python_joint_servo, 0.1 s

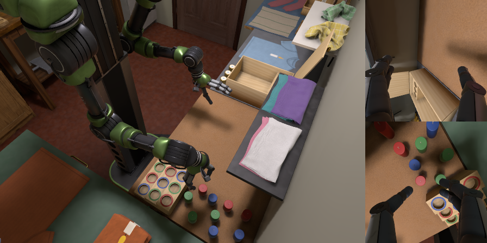R joints 0 -4 115 28 -81 119, 498 -201 970, 18 -10 -98, -50 -86 0, 53, tips 0 -36 145, 12 34 147, -12 34 146. L joints 4 -37 137 2 -82 -4, 376 213 1001, 84 0 -54, -54 0 -84, 126, tips 0 75 145, 12 -75 147, -12 -74 147. Torso joints 737. Base. Camera 647 -571 1909, -31 50 -81, 86 51 -1
right.servo_j([-0.004, -0.074, 2.013, 0.486, -1.414, 2.077])
right.gripper.move(0.053)
right.move_thumb(0.000, -0.036, 0.145)
right.move_index(0.012, 0.034, 0.147)
right.move_middle(-0.012, 0.034, 0.146)
left.servo_j([0.078, -0.651, 2.384, 0.038, -1.438, -0.070])
left.gripper.move(0.126)
left.move_thumb(0.000, 0.075, 0.145)
left.move_index(0.012, -0.075, 0.147)
left.move_middle(-0.012, -0.074, 0.147)
torso.move(0.737)
base.move(0.000, 0.000, 0.000)

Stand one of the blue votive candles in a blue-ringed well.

right.servo_j([-0.008, -0.030, 1.916, 0.489, -1.364, 2.054])
right.move_index(0.012, 0.034, 0.146)
right.move_middle(-0.012, 0.035, 0.146)
left.move_thumb(0.000, 0.076, 0.145)
left.move_index(0.012, -0.074, 0.147)
left.move_middle(-0.012, -0.074, 0.146)
